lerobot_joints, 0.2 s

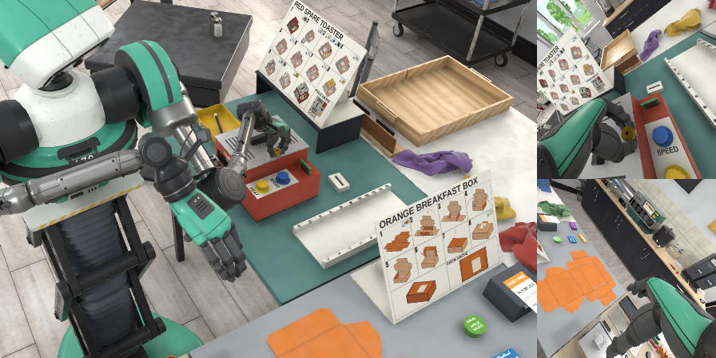R joints 107 16 -84 91 -105 79 -122, 482 85 520, 0 0 -100, 94 34 0, 96, tips 15 -12 123, 21 106 124, 4 106 125, -13 107 122, -28 104 102. L joints 56 0 118 129 -24 -64 -40, 17 589 194, 0 -1 -100, 19 -98 1, 19, tips 15 -29 124, 24 -62 125, 6 -63 125, -10 -43 56, -22 -42 51. Torso joints 404. Base. Camera 1060 -255 1320, -58 45 -68, 58 81 4
{"right_j1.pos": 107.0, "right_j2.pos": 15.6, "right_j3.pos": -84.5, "right_j4.pos": 90.7, "right_j5.pos": -105.0, "right_j6.pos": 79.1, "right_j7.pos": -122.0, "right_grip.pos": 100, "right_thumb_x.pos": 15.0, "right_thumb_y.pos": -12.0, "right_thumb_z.pos": 123.1, "right_index_x.pos": 21.1, "right_index_y.pos": 105.6, "right_index_z.pos": 124.2, "right_middle_x.pos": 4.0, "right_middle_y.pos": 106.3, "right_middle_z.pos": 125.3, "right_ring_x.pos": -12.5, "right_ring_y.pos": 106.7, "right_ring_z.pos": 121.6, "right_little_x.pos": -28.1, "right_little_y.pos": 104.4, "right_little_z.pos": 102.2, "left_j1.pos": 56.0, "left_j2.pos": -0.5, "left_j3.pos": 118.2, "left_j4.pos": 129.2, "left_j5.pos": -23.8, "left_j6.pos": -63.8, "left_j7.pos": -40.5, "left_grip.pos": 20, "left_thumb_x.pos": 14.7, "left_thumb_y.pos": -28.5, "left_thumb_z.pos": 124.2, "left_index_x.pos": 24.1, "left_index_y.pos": -62.5, "left_index_z.pos": 125.0, "left_middle_x.pos": 6.4, "left_middle_y.pos": -63.3, "left_middle_z.pos": 125.0, "left_ring_x.pos": -10.0, "left_ring_y.pos": -43.2, "left_ring_z.pos": 56.0, "left_little_x.pos": -21.8, "left_little_y.pos": -41.8, "left_little_z.pos": 50.9, "t1.pos": 403.6, "forward.pos": 0.0, "left.pos": 0.0, "turn_left.pos": 0.0}

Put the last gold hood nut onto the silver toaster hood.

{"right_j1.pos": 107.0, "right_j2.pos": 15.4, "right_j3.pos": -84.5, "right_j4.pos": 90.5, "right_j5.pos": -104.9, "right_j6.pos": 79.2, "right_j7.pos": -122.1, "right_grip.pos": 100, "right_thumb_x.pos": 14.9, "right_thumb_y.pos": -12.0, "right_thumb_z.pos": 123.1, "right_index_x.pos": 21.1, "right_index_y.pos": 105.6, "right_index_z.pos": 124.3, "right_middle_x.pos": 3.9, "right_middle_y.pos": 106.3, "right_middle_z.pos": 125.3, "right_ring_x.pos": -12.6, "right_ring_y.pos": 106.7, "right_ring_z.pos": 121.6, "right_little_x.pos": -28.2, "right_little_y.pos": 104.3, "right_little_z.pos": 102.2, "left_j1.pos": 48.4, "left_j2.pos": 1.2, "left_j3.pos": 119.7, "left_j4.pos": 128.4, "left_j5.pos": -10.9, "left_j6.pos": -76.2, "left_j7.pos": -55.0, "left_grip.pos": 6, "left_thumb_x.pos": 14.7, "left_thumb_y.pos": -31.0, "left_thumb_z.pos": 123.8, "left_index_x.pos": 22.9, "left_index_y.pos": -62.0, "left_index_z.pos": 124.6, "left_middle_x.pos": 5.8, "left_middle_y.pos": -61.8, "left_middle_z.pos": 124.5, "left_ring_x.pos": -10.1, "left_ring_y.pos": -43.4, "left_ring_z.pos": 55.9, "left_little_x.pos": -21.4, "left_little_y.pos": -41.7, "left_little_z.pos": 50.9, "t1.pos": 403.3, "forward.pos": -0.1, "left.pos": 0.1, "turn_left.pos": 0.0}
